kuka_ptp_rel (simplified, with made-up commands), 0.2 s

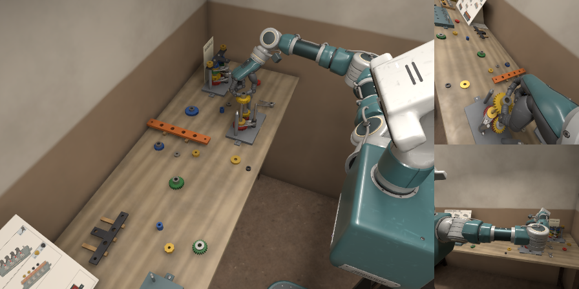R joints 45 82 -42 76 117 -72 -45, 486 -464 172, -11 17 -98, 81 58 1, 9, tips 18 30 107, 19 63 109, 7 45 63, -10 43 56, -22 42 51. Torso joints 751. Base. Camera 213 427 924, 26 -62 -74, -92 -39 0

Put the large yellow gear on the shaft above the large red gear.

PTP_REL {A1 -0.34, A2 -0.17, A3 -0.12, A4 -0.19, A5 0.07, A6 0.37, A7 -0.34}
GRIP(0.0)
